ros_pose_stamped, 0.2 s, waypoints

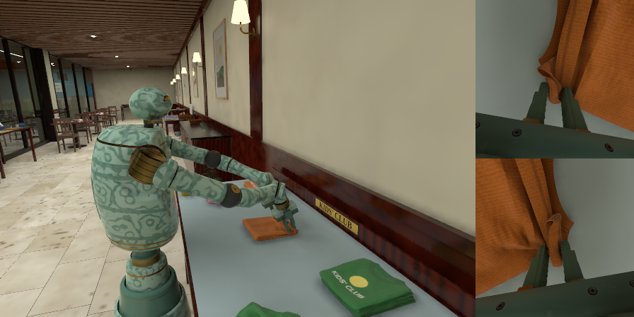R 662 -79 34, 34 0 -94, 94 0 34, 20. L 663 84 33, 35 1 -94, -94 1 -35, 21. Base. Camera 125 -1171 659, 25 94 -23, 97 -26 -3
right_pose: {position: {x: 0.6617, y: -0.0785, z: 0.0338}, orientation: {x: 0.696, y: 0.697, z: 0.124, w: 0.124}}
right_gripper: {position: 0.0199}
left_pose: {position: {x: 0.6628, y: 0.0839, z: 0.0331}, orientation: {x: -0.695, y: 0.697, z: -0.121, w: 0.129}}
left_gripper: {position: 0.0205}
base: {forward: 0.0000, left: 0.0000, turn_left: 0.000}

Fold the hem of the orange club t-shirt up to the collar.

right_pose: {position: {x: 0.6785, y: -0.0784, z: 0.0326}, orientation: {x: 0.691, y: 0.691, z: 0.149, w: 0.150}}
left_pose: {position: {x: 0.6793, y: 0.0838, z: 0.0314}, orientation: {x: -0.690, y: 0.691, z: -0.147, w: 0.155}}
base: {forward: 0.0002, left: 0.0002, turn_left: 0.000}
